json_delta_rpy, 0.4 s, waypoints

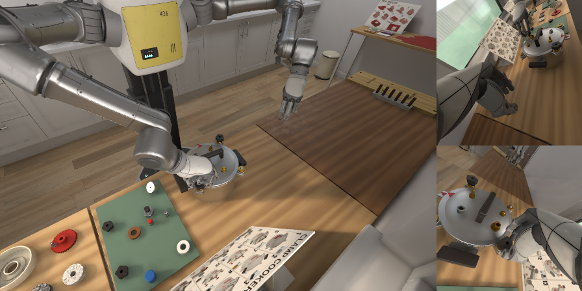R 634 -152 158, 0 0 -100, 34 94 0, 28, tips 15 26 135, 27 71 135, 7 71 136, -11 46 60. L 603 271 232, 0 0 -100, -57 82 0, 32, tips 15 -27 135, 26 -74 136, 7 -75 136, -11 -43 71. Base. Camera 956 -342 703, -55 44 -71, 61 79 2

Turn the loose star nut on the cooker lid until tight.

{"right": {"position": {"x": 0.2, "y": 0.1, "z": -0.7}, "rotation": {"roll": 0.0, "pitch": 0.0, "yaw": -0.3}, "grip": 0.38, "thumb": {"thumb_x": -1.1, "thumb_y": -5.3, "thumb_z": -1.0}, "index": {"index_x": -0.2, "index_y": 8.0, "index_z": 0.0}, "middle": {"middle_x": 0.0, "middle_y": 7.3, "middle_z": -0.3}, "ring": {"ring_x": 0.0, "ring_y": -1.0, "ring_z": 3.5}}, "left": {"position": {"x": 0.2, "y": 0.3, "z": -0.1}, "rotation": {"roll": 0.0, "pitch": -0.2, "yaw": 0.0}, "grip": 0.30, "thumb": {"thumb_x": -0.1, "thumb_y": -0.1, "thumb_z": 0.0}, "middle": {"middle_x": 0.0, "middle_y": 0.1, "middle_z": 0.0}, "ring": {"ring_x": 0.0, "ring_y": 0.0, "ring_z": 0.1}}, "base": {"forward": -0.1, "left": -0.1, "turn_left": 0.0}}
